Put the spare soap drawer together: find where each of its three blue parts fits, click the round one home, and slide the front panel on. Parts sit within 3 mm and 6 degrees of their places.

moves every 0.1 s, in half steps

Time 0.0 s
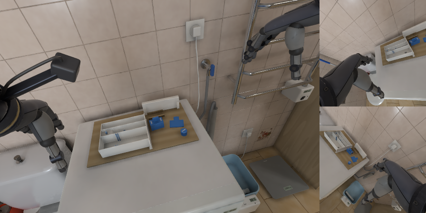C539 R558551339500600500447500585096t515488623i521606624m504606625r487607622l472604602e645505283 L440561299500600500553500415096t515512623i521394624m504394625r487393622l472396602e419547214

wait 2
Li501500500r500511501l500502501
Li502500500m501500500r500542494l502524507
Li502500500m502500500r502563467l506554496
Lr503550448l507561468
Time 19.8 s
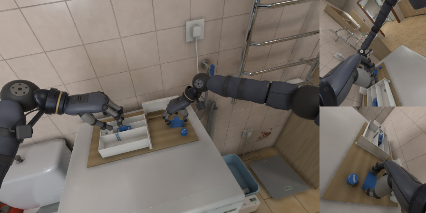C539 R502632378499600504400499502048t515515624i524577625m506579625r490540565l478539558e590577333 L455582331531594515408533480018t515469625i523437625m507436625r490460566l478461559e412572250

Rt501510499r500500497l501501497
Rr500500497
Rr500500497l501500498
R502504500r500500497l500500498 L500500502
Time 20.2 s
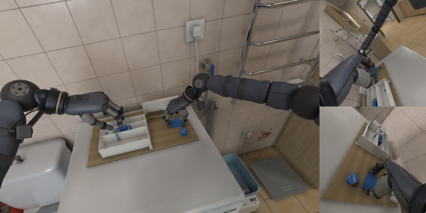C539 R502632378499600504400499502048t515515624i524577625m507579625r490540561l479540555e590577333 L455582331531594515408533480018t515469625i523437625m507436625r490460566l478461559e412572250

R502492500 L504506510502506498500
R502478500r500501497l500500498 L509512518502514496500
R496466494504494504500l500501498 L517518531502524496500
R491466482512486510500t500507499i499495500m500494499 L522522539502530496500
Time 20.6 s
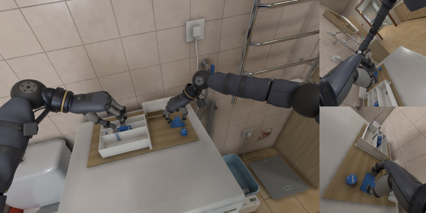C539 R502628377499600505400499500035t516524623i524574625m506574624r490541558l479540553e592576333 L457584335534593513407536490018t515469625i523437625m507436625r490460566l478461559e416572256

R485474471519476519500t499499501i500499501m500499501r500499508l500499507 L522522539504530494500
R489486478513480515500t499498501i500497501m500497501 L515514523502520496500
R494494490506492506500t500499501i501500500m500500501
Rt500499500i500499500 L498500500
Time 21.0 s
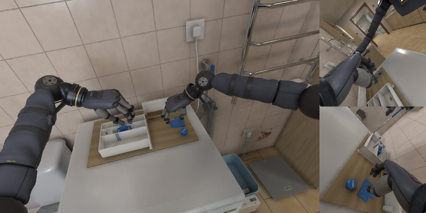C539 R499624374489598513401490488032t515524624i524571625m506571625r490540565l479539559e596577332 L461587340539592509408539504018t515469625i523437625m507436625r490460566l478461559e423571265

Ri500499500m500499500
hold
hold
Rt500493500i500506500m500507500
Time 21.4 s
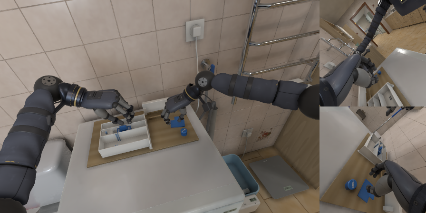C539 R499624374489598513401490488031t515524624i524570625m506570625r490540566l479539559e596577332 L460587340539592509408538504018t515469625i523437625m507436625r490460566l478461559e423571265

Rt500485500i500515500m500515500
Rt500486500m500514500
hold
hold
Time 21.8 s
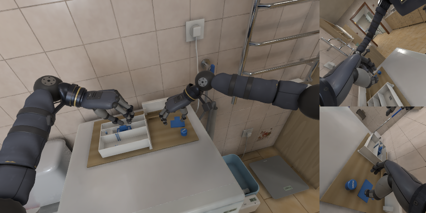C539 R499624373489598513401490488060t515510624i524584625m506585625r490540566l479539559e596577332 L460587340539592509408538504018t515469625i523437625m507436625r490460566l478461559e423571265

hold
hold
hold
R502500502500502498500
R508500508494506496500
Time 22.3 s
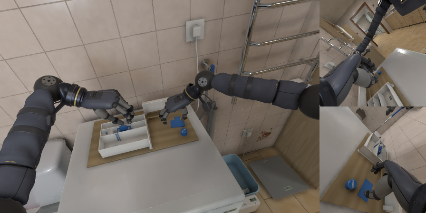C539 R500624374490599513401491489062t515508624i524585625m506585625r490540566l479539559e596577332 L460587340539592509408538504018t515469625i523437625m507436625r490460566l478461559e423571265

R511500514490510492500
R515502521486514487500
R515508523487516485500
R511522514490510490500
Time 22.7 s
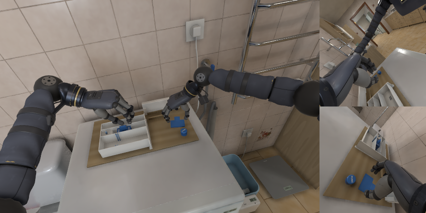C539 R503626378499600504400499500062t515508624i524585625m506585625r490540566l479539559e592575333 L460587340539592509408538504018t515469625i523437625m507436625r490460566l478461559e423571265

R506534506496504496500
R502534500
R500524500t500507500i500494500m500494500
R500514500t500514500i500488500m500488500
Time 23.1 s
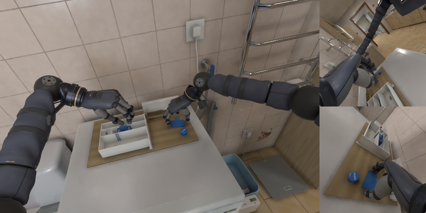C539 R503632378500600503400500500055t515512624i524582625m506582625r490540566l479539559e591577333 L460587340539592509408538504018t515469625i523437625m507436625r490460566l478461559e423571265

R500508500i500488500m500488500
Rt500502500i500496500m500496500
Rt500504499i500501499m500499499
Rt501508499i500500499m500497498r500500498l501500498
Rt501511499i499498500m500496499r500500497
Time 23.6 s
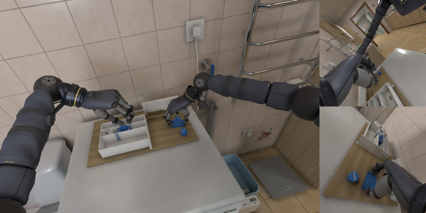C539 R503632378499600503400499500048t515515624i524577625m506580625r490540565l479539559e591578333 L460587340539592509408538504018t515469625i523437625m507436625r490460566l478461559e423571265

R502504500l501500497
R500502500r500500497
Rr500500497l501500497
Rr500500497
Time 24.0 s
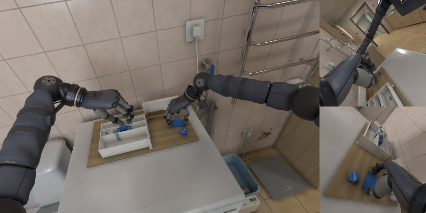C539 R503632378500600503400500500048t515516624i523577626m506580625r491540561l479539556e591578333 L460587340539592509408538504018t515469625i523437625m507436625r490460566l478461559e423571265

hold
Rr500500497l500500498
L502502502500502500500
R500500500 L506506510502508498500
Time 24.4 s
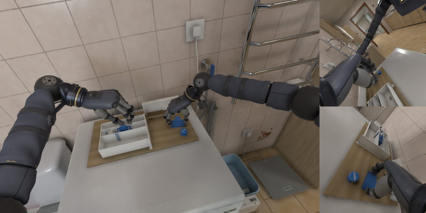C539 R503632378500600503400500500048t515516624i523577626m506580625r491539558l479539553e591578333 L460588341539592509408539505018t515469625i523437625m507436625r490460566l478461559e423571266

R502494500r499501499l500501499 L509508516502512498500
R502482500 L511508516502512498500
R500468498502498502500 L510508512502510498500
R492464488506492506500r500502499l500501499
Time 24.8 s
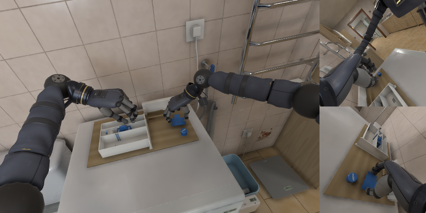C539 R503629378499600504400499500047t515516624i523577626m507580626r490540557l479540552e592576333 L462589344541591507409540513018t515469625i523437625m507436625r490460566l478461559e428569271

R487466477514484513500
R481474467521474519500
R476480459527466525500e532516489
R472484453529460531500r499501499l500501499e531524487
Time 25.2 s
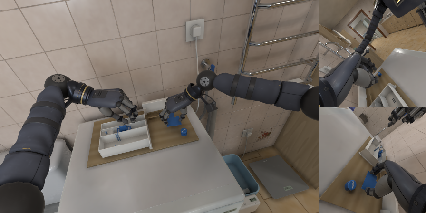C539 R499623372485597517403488481047t515516624i523577626m507580626r490542557l478541551e597578332 L462589344541591507409540513018t515469625i523437625m507436625r490460566l478461559e429569271

R470484451531458533500
R470484451533458533500
R468482451533456533500
R468484453533456533500
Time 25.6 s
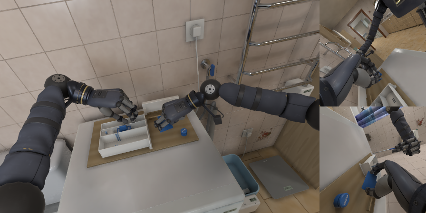C539 R490618361451582530422474444047t515516624i523577626m507580626r490542556l478542551e601585328 L462589344541591507409540513018t515469625i523437625m507436625r490460566l478461559e429569271

R468484453533458533500
R468484453533458531500
R470484455533456531500
R468484457533456533500
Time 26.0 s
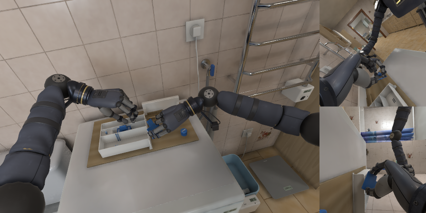C539 R483614352428563528446474420047t515516624i523577626m507580626r490542556l478542551e598594323 L462589344541591507409540513018t515469625i523437625m507436625r490460566l478461559e429569271

R468486459531460531500
R471488465527466527500
R477490471523472523500
R485494479515478517500e478504497
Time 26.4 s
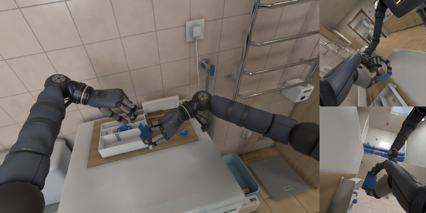C539 R477610344411541518473484405047t515516624i523577626m507580626r490542556l478542551e591600320 L462589344541591507409540513018t515469625i523437625m507436625r490460566l478461559e429569271

R491496486510486510500
R496496494506494504500
hold
hold
